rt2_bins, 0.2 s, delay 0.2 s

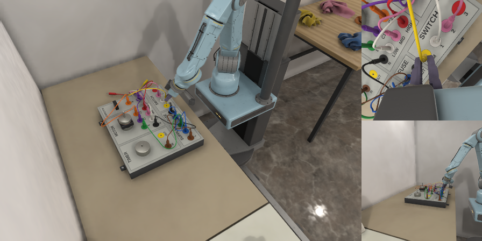R 432 54 102, 37 -37 -85, -71 -70 0, 11. Base. Camera 797 848 918, -32 -59 -74, -87 49 -2

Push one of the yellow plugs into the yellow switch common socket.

0 128 128 124 128 128 128 255 128 128 128
